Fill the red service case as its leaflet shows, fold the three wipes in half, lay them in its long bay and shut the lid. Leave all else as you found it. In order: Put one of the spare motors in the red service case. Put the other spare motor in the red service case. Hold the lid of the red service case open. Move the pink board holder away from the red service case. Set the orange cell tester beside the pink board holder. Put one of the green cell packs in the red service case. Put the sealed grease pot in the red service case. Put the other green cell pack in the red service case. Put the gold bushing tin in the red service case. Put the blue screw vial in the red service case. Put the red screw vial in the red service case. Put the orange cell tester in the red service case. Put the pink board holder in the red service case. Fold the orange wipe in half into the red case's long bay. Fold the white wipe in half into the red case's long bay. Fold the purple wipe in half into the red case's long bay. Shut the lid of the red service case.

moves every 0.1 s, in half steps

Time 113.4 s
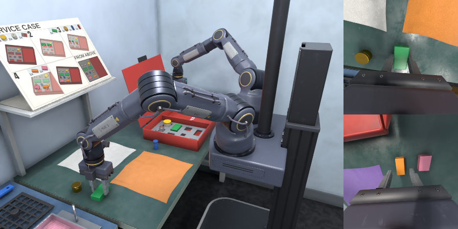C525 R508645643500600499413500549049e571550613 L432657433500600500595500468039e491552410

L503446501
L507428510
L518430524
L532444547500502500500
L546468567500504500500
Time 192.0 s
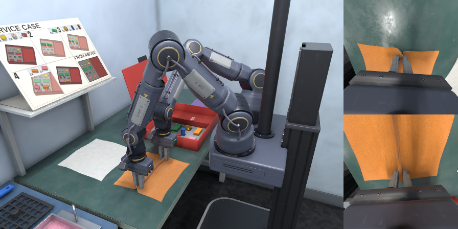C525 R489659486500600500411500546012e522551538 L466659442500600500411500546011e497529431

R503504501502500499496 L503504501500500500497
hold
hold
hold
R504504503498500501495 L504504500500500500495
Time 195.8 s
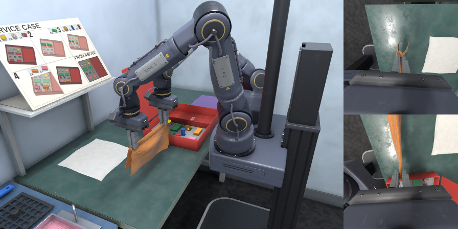C525 R491616485500600500414500551008e536531544 L465615442501600500414500551003e528512428

hold
hold
hold
hold
hold
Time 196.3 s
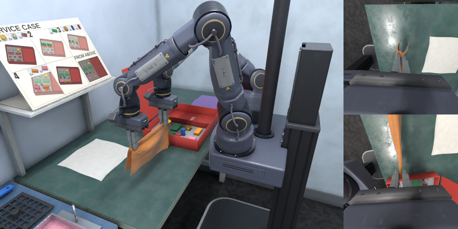C525 R491616485500600500414500551008e536531544 L465615442501600500414500551003e528512428

R513496514500506500500e505496515 L504494518498506501500
R525492528500514500500 L507492537499510503500
R533488542500518500500 L511490555499516503500
R540488545500520500500 L513488565500520500500
R545488552500522500500 L515486577500524500500
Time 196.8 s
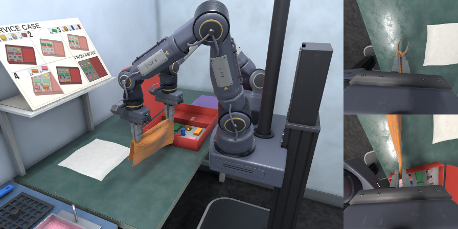C525 R498614494500600500422500562008e541526550 L467613454500600500421500562003e528511429

R550486558500524500500 L517486585500526500500
R551484560500526500500 L518486591500526500500
R550486558502528499500 L518486593500526500500
R548486557502528499500 L518486593500526500500
R547488555502526499500 L519490591500526500500
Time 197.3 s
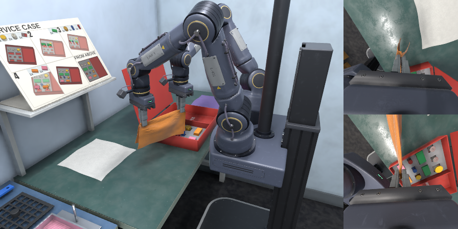C525 R510610509500600500439500579008e556517560 L471610478500600499438500579003e523512434

R548490557501524502500 L520490592501526502500
R548492557501524502500 L521492594503526501500e467510527
R545492556503526501500 L523494593503526501500e466510530
R540494554504526500500 L522496592503526501500e466510536
R540496556504524500500 L523496593504526503500
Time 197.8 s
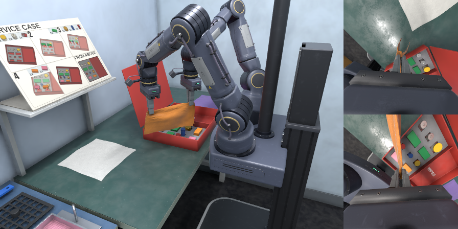C525 R521609524499600502459497591008e572511566 L476609503499600501458499591003e515514442

R541498558503524501500 L523498598505524502500
R540498556503526501500 L525498599505526502500
R540500554504526500500 L525498597503526501500
R540500554504524500500 L526500596503526501500
R537498553504524500500 L526500594505524502500
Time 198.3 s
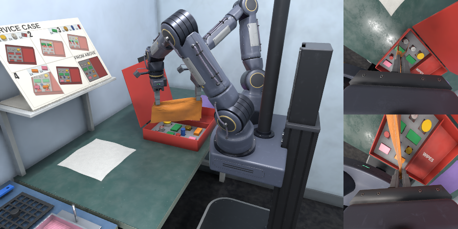C525 R531609538499600505481495598008e587509570 L483609529499600504480496598003e507518457

R535498554504526500500 L529500597505526502500
R535498554504526500500 L528498595504526500500e478528564
R533500555504524500500 L528500595504524500500e480530565
R532500553504524500500 L530500594504524500500e487530569
R531500551505524497500 L533500595505526502500e492530571
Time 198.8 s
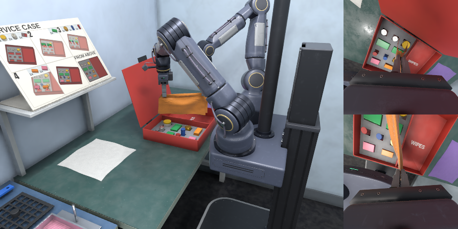C525 R539609553500600509504491600003e601508570 L490609554500600508503492600003e503525475

R530500552505524497500 L533500595505524502500
R531502554506524499500 L533502595506524499500
R531502554506524499500 L534504593506524499500
R528504553506522499500 L535506592506522499500
R529508555506522499500 L536510594508522498500
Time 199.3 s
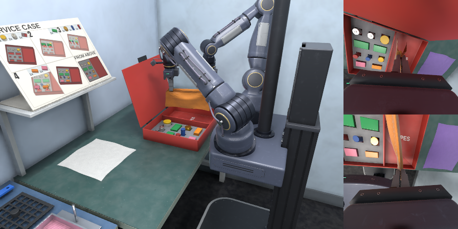C525 R547610568503599513524486596003e609509569 L499610580503599512524488596003e504535494

R530512557506522499500 L537512591508522498500
R530514557507520497500 L539514590508522498500
R527512551507518497500 L537512582508518498500
R524512546507516497500 L532512571508516498500
R517510536505514497500 L525510557506512499500
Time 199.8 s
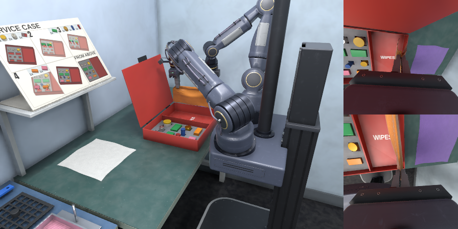C525 R554614582508598518540481590003e611509569 L508614602508598517540481590003e510548513

R512506525504510498500 L519508540504508500500
R508502512 L510502520
L504498505502502499500
R501498497502500499500
hold
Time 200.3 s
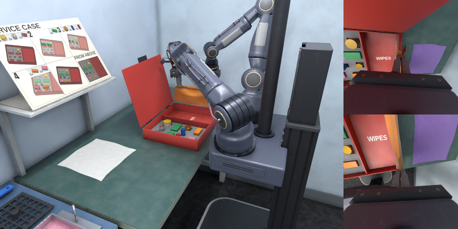C525 R555614585510598519543479588003e611509569 L510615606509598518542480588003e513552517

hold
hold
hold
R502498495 L500498496
hold
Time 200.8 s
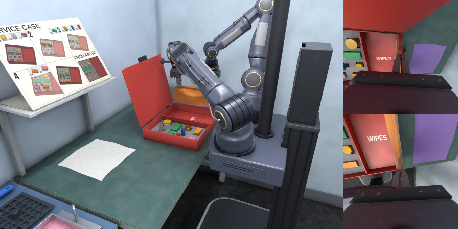C525 R555614584510598519543479588003e611509569 L510615606509598518542480589003e513552517

L498498496
hold
hold
hold
L501498497
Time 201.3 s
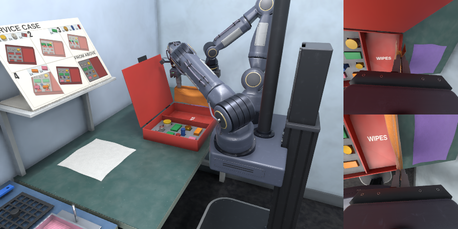C525 R555614584509598519543479588003e611509569 L510615605509598518542480589003e513552517

hold
R501506497 L501502497503500501500
R501516497501498502500 L499510498
R501524497 L500520500503500501500
R500528500 L500526500e489516501
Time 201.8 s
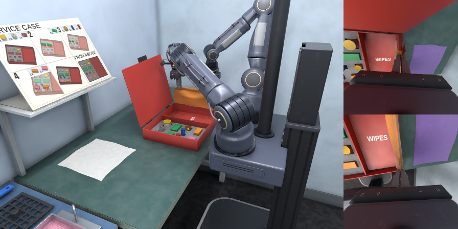C525 R555618584509598519542479588003e609509570 L510618606509598519542479588003e512552517

R500534500502500499500 L500532500
R500538500 L500538500502502499500
R499538498502500499500 L501538502
R499538498 L500538500
R497536495502500499500 L497538495504500500500
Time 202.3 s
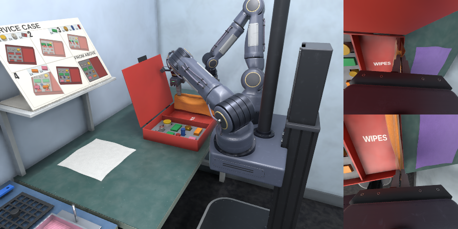C525 R554629585509597520542478588003e598510574 L510628606509598520542478588003e510557518

R497536488504500498500 L495536489
R494534483 L492532484504500498500
R492534479504500498500 L493532481504500498500
R491530478504500498500 L490532476504500498500
R490530474504500498500 L490530474504500498500
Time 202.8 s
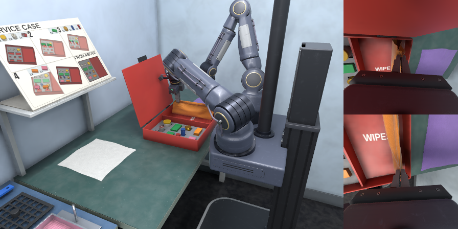C525 R552638581511597523541474587003e584512577 L507638602511597523542475587003e505557514

R489530472504500498500 L489530472505502497500
R489528472504500498500e439520503 L489528472
R489528472506500499500e440520500 L486528471504500498500
R489528472e437522495 L489526472504500498500
R488528470504500498500 L488526470505500497500
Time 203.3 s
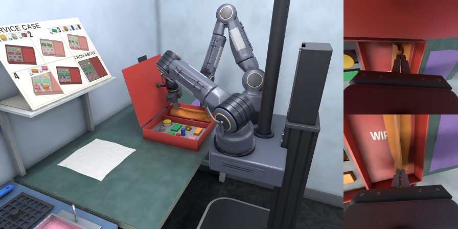C525 R548646574512596527541471586003e568517577 L504646595513596527542471586003e499558508

R488526470504500498500 L486526471
R488526470504500498500 L486526471504500498500
R487526469504500498500 L488526470504500500500
R488522470504500498500 L486522471504500500500
R489520472504500498500 L489520472504500498500
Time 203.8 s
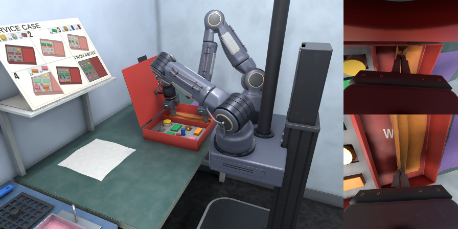C525 R545653566514594530541467585003e552523572 L500653588514594530541467585003e493558503

R491516478 L490516478
R494512483 L495512485502500499500
R497508490 L497506490
hold
hold
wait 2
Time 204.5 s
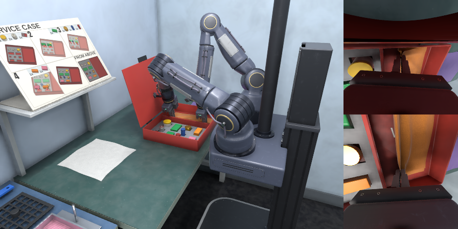C525 R544655564514594531540466585003e547526569 L499655585514594531541466585003e491559500

hold
hold
hold
R502500499500500500519 L500498500502500499519
hold
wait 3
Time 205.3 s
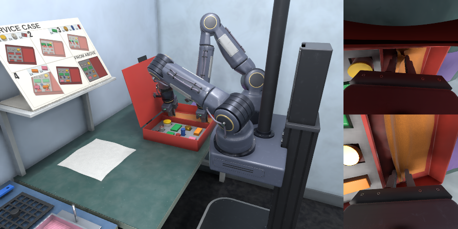C525 R544655564514594530540466585022e547526569 L499655585515594531541465584022e490559500

hold
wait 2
R499494494500502500500 L498496492498500501500
R497490488 L497492488496500502500
R496486487499500503500 L496486487496500502500e497496493
R496482487497500504500 L498482486495500503500
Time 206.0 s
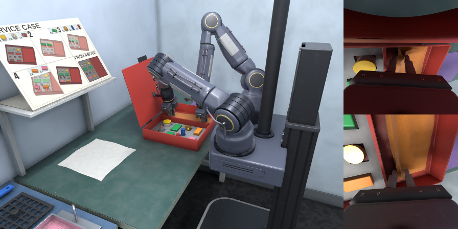C525 R543653562514594530541467585022e548525569 L498653583514595529541468585022e490558499

R497476490495500503500 L497474488495500503500
R501470493 L501470493495500503500
R502468495495500503500 L502466495495500503500
R501468493495500503500 L502466495495500503500
R502468495495500503500 L502466495495500503500
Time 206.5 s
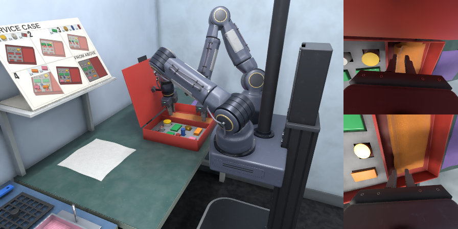C525 R542646560512596525542472586022e558520571 L498645582512596524542473587022e492553498

R502468495495500503500 L502468495495500503500
R502466495495500503500 L502466495495500503500
R501468493495500503500 L502468495495500503500
R501470493495500503500 L499470494496500502500
R502472495 L502472495496500502500
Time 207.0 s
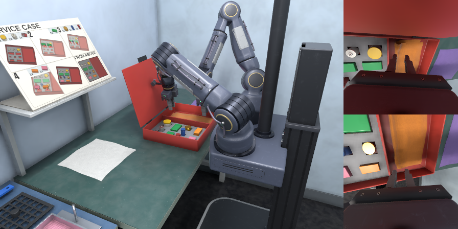C525 R543637559509597520542478588022e569515574 L498637580510597520542478588022e495548498

R501480497498500501500 L503478496496500502500
R500486496498500501500 L501484497
R499492498498500501500 L500492496498500501500
R501496497 L501496497
hold
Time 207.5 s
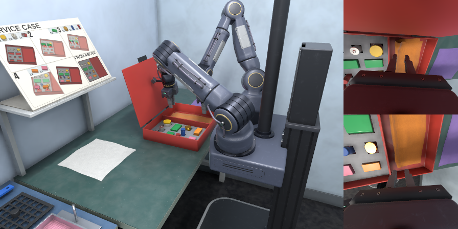C525 R543635559509598519542479588022e574514574 L498635580509598518543480588022e496546498

hold
L490498474498500501506
L477498449496500502514
L463498424495500503500e477482447
L457498412493500503523
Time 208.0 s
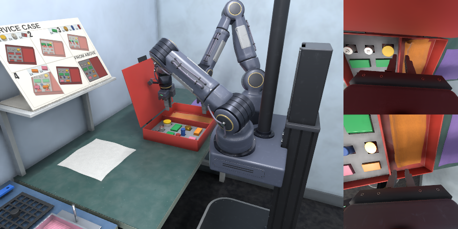C525 R543635559509598519542479588022e574514574 L492635569507599515543483589027e494543491

L454496405493500503500
L457496405493500503520
L455498402491500504500
L454498405491500504508
L454498405493500503500e491484435
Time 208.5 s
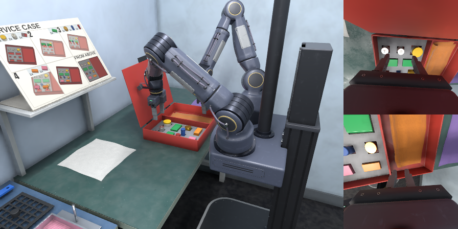C525 R543635559509598519542479588022e574514574 L480634544504600509543491590062e491536474

L454498405493500503509e494486436
L454496405491500504500e498486441
L455496406491500504509
L452500405493500503500
L449506409493500503508
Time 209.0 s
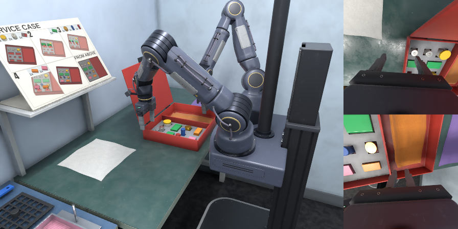C525 R543635558509598519542479588022e574513574 L467634519501600502543498590087e491532458

L443510414
L439514420498500501508
L436518427
L432522428498500501508e480526463
L432524428
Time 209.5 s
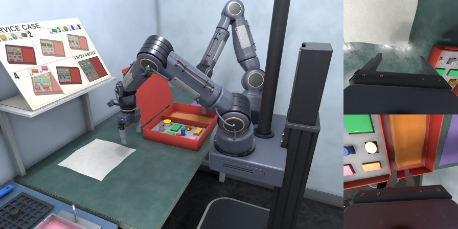C525 R543635558509598519542479588022e574513574 L450639499500600500544500590104e488535447

L433526430500500500506
L441534437
L451542444
L467544458
L482542471
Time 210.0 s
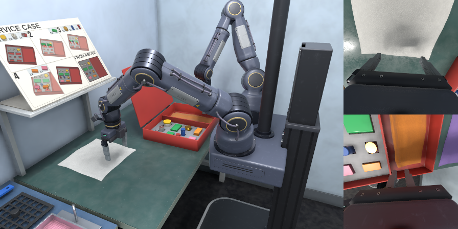C525 R542635558509598519542479588022e574513574 L437649485501600501544499590110e483544441

L491538482
L494534487
L498526492
L499518494
L501510497
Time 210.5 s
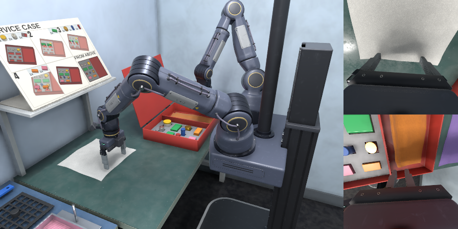C525 R543635558509598519542479588022e574513574 L436657482500600500544500590110e480548440

hold
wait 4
L501498502
L502498504
hold
hold
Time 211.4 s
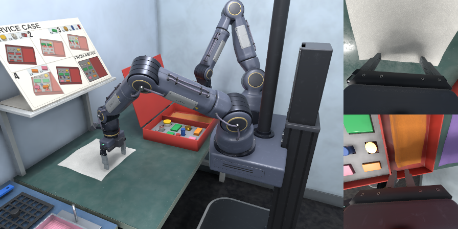C525 R543635558509598519542479588022e574513574 L436657482500600500544500590110e480549441

L502498499
hold
L502502499
L500508500498498501500
L498512501
L499510503
L500506500
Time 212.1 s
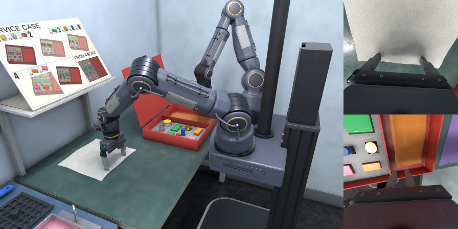C525 R543635558509598519542479588022e574513574 L435659482500600500543500590110e479550442

L502506499
L502504499
hold
L502502499
hold
L507502497
L513502494
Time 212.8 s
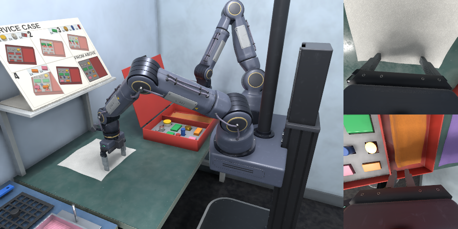C525 R542635558509598519542479588022e573513574 L436659482500600500543500590110e479550442

L520502490
L527502487
L536504483
L541504480
L545502478
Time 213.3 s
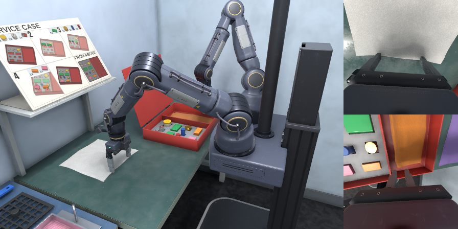C525 R543635558509598519542479588022e574513574 L443659479499600500543500590110e482546439

L547504477
L545504478
L547504477
L547504477
L547504477
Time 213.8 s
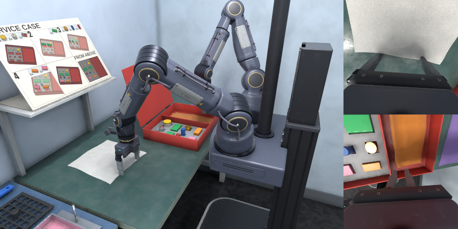C525 R543635558509598519542479588022e573513574 L453659474499600500543500590110e486540437

L546504476
L547504477
L547504477
L547504477
L546502476
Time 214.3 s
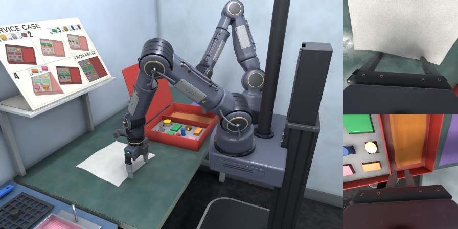C525 R543635558509598519542479588022e573513574 L463659469499600501542500591110e490536435

L547502477
L545504478
L545502478
L545502478
L545502478
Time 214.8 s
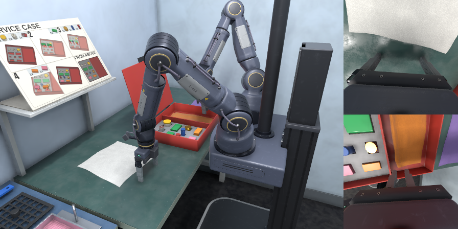C525 R543635558509598519542479588022e573513574 L474660464499600500543500590110e494532434

L540502481
L536502483
L528502489
L524502490
hold
